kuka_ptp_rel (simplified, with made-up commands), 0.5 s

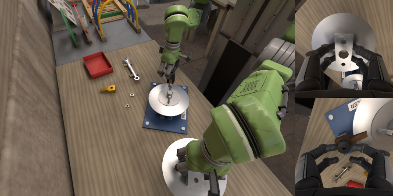R joints -30 -17 3 125 122 145 121, 294 -75 916, 0 0 -100, 86 51 0, 27, tips 18 -22 131, 18 22 131, -18 21 130, -18 -21 130. L joints 17 -12 57 63 127 139 -109, 474 317 975, 0 -1 -100, 78 -62 0, 35, tips 19 25 146, 18 -26 146, -18 -26 146, -18 25 146. Torso joints 836. Base. Camera 631 332 1416, -29 -52 -80, -88 48 0

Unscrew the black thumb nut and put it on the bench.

R: PTP_REL {A1 -1.01, A2 -0.47, A3 -2.67, A4 2.59, A5 0.73, A6 -1.04, A7 38.54}
R: GRIP(29.6)
R: SET_thumb({thumb_x 0.0, thumb_y -2.4, thumb_z 0.2})
R: SET_index({index_x 0.0, index_y 3.0, index_z 0.3})
R: SET_middle({middle_x 0.0, middle_y -7.7, middle_z 0.5})
R: SET_ring({ring_x 0.0, ring_y 6.9, ring_z 0.5})
L: PTP_REL {A1 0.00, A2 0.06, A3 -0.04, A4 -0.04, A5 0.01, A6 -0.02, A7 0.01}
L: GRIP(19.9)
